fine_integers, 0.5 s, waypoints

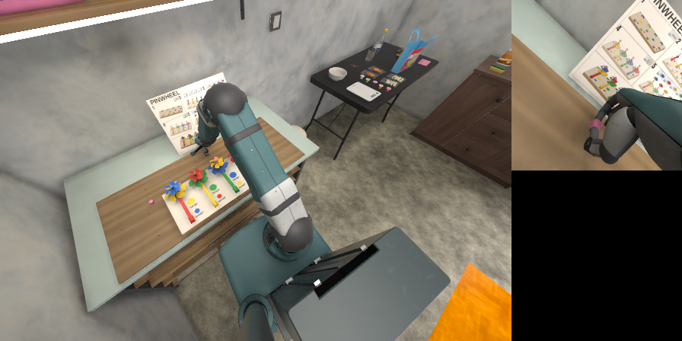R 660 89 24, 0 0 -100, 99 12 0, 6, tips 18 32 106, 18 61 108, 7 44 69. Base. Camera 1 138 752, 48 -27 -84, -49 -87 0
65957,8894,2422,20807,23530,2,562,1768,3168,10627,1814,6090,10770,658,4368,6876,0,0,0

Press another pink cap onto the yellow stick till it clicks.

65624,9071,3223,20765,23572,-26,174,1790,3374,10548,1838,5855,10678,658,4367,6671,1,1,4
